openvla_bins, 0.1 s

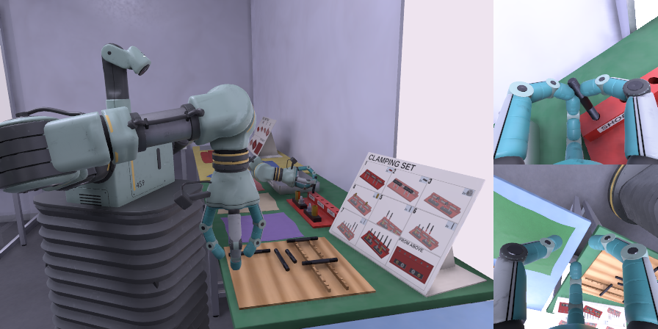R -21 153 623, 3 98 20, -9 -20 98, 40, tips 0 -29 147, 24 14 147, -24 14 147. L 298 68 1549, 99 15 -4, -6 17 -98, 7, tips 0 15 132, 6 -7 131, -6 -8 130. Base. Camera 486, -3 -98 -20

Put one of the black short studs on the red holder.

128 128 128 128 128 128 72 128 128 128 128 128 128 128 128 128 128 129 128 128 128 128 0 128 128 128 128 128 128 128 128 128 128 128 128
